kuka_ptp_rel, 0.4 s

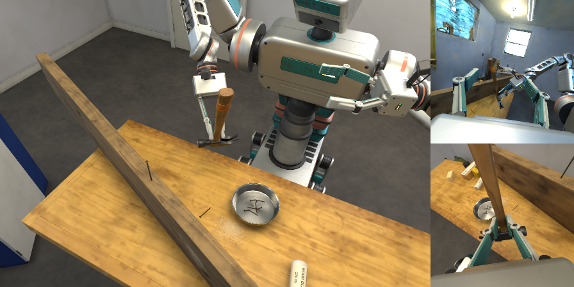R joints -5 146 19 131 -65 12 19, 544 -178 200, 58 46 -68, 61 -79 -1, 22. L joints 83 56 -41 127 -86 36 -3, 490 84 432, 34 -94 6, -94 -34 3, 116. Torso joints 232. Camera 1112 94 825, -62 -30 -73, -45 89 1

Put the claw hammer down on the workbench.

R: PTP_REL {A1 -0.97, A2 1.58, A3 7.24, A4 -0.69, A5 -21.06, A6 17.97, A7 28.13}
R: GRIP(0.0)
L: PTP_REL {A1 0.13, A2 -0.03, A3 0.04, A4 -0.05, A5 0.01, A6 0.08, A7 0.01}
